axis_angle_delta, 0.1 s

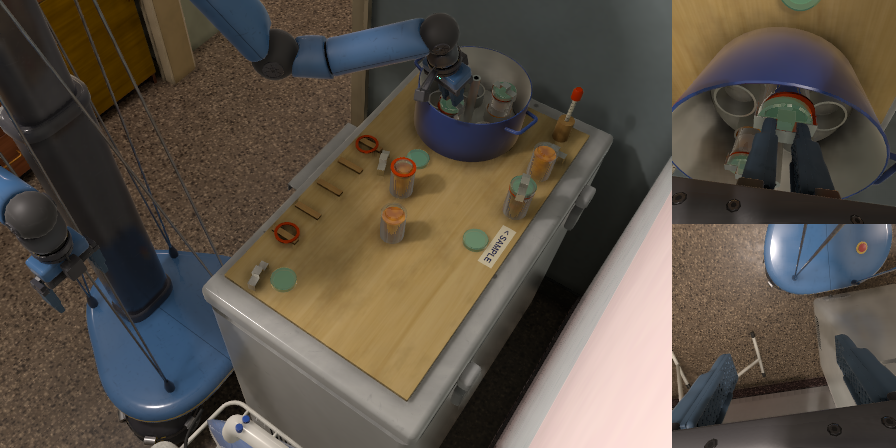R 174 -215 953, 0 0 -100, 0 100 0, 94. L 504 582 997, 8 34 -94, -98 22 0, 17. Base. Camera 922 -406 2000, -34 46 -82, 81 59 -1

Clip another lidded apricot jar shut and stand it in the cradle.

right position: 0.0 0.0 0.0
left position: 0.1 0.1 -1.2; rotation: 0.66 -0.61 -0.45 0.1; gripper: 0.0
base: 0.0 0.0 0.0
